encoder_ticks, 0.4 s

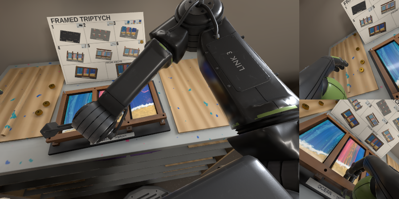R joints 106 8 -109 124 -116 90 -52, 369 9 67, 0 -1 -100, 99 -17 0, 15, tips 15 32 124, 24 61 125, 6 62 125, -10 43 56, -22 42 51. L joints 83 66 -56 124 72 -92 52, 441 266 212, 1 0 -100, -100 1 -1, 96, tips 15 15 122, 21 -108 123, 4 -109 124, -12 -110 120, -28 -107 100. Torso joints 383. Base. Head -23 50. Camera 93 -27 497, 59 -25 -77, -38 -92 0
3253,2143,812,3460,727,3076,1456,15,15,32,124,24,61,125,6,62,125,-10,43,56,-22,42,51,2988,2799,1411,3464,2862,999,2642,96,15,15,122,21,-108,123,4,-109,124,-12,-110,120,-28,-107,100,383,0,0,2048,1791,2616

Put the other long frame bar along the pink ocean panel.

3253,2148,810,3463,725,3075,1455,0,17,48,118,22,52,122,6,53,122,-11,43,56,-22,42,51,2988,2799,1411,3464,2862,999,2642,96,16,14,122,21,-108,123,4,-109,124,-12,-110,120,-29,-109,99,383,0,0,2048,1792,2616
